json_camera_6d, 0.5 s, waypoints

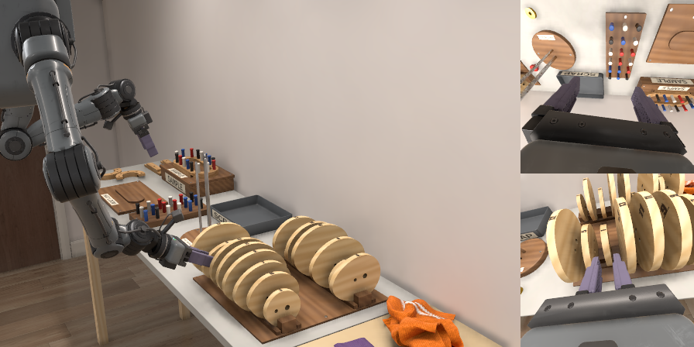R -140 218 1696, 77 31 55, 49 24 -83, 24. L -358 -82 2151, 36 85 39, -33 -27 90, 94. Base. Camera 818, -4 -95 -30
{"right": {"position": [-0.140, 0.218, 1.696], "rotation": [0.396, -0.918, -0.034, 0.494, 0.244, -0.835], "gripper": 0.024}, "left": {"position": [-0.358, -0.082, 2.151], "rotation": [-0.870, 0.457, -0.185, -0.335, -0.271, 0.902], "gripper": 0.094}, "base": [0.000, 0.000, 0.000]}

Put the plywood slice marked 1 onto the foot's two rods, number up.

{"right": {"position": [-0.101, 0.234, 1.724], "rotation": [0.399, -0.916, -0.032, 0.494, 0.244, -0.835], "gripper": 0.024}, "left": {"position": [-0.358, -0.082, 2.151], "rotation": [-0.870, 0.457, -0.185, -0.334, -0.271, 0.903], "gripper": 0.094}, "base": [0.000, 0.000, 0.000]}
